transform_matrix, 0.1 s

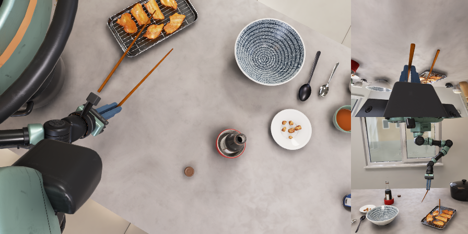R 190 238 97, 48 31 -82, -54 84 0, 7. Camera 318 14 1019, 4 16 -99, 96 -26 -1
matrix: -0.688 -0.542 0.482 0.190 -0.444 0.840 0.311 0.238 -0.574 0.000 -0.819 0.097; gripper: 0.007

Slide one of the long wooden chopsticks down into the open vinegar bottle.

matrix: -0.688 -0.542 0.483 0.190 -0.444 0.840 0.311 0.238 -0.574 -0.001 -0.819 0.112; gripper: 0.000
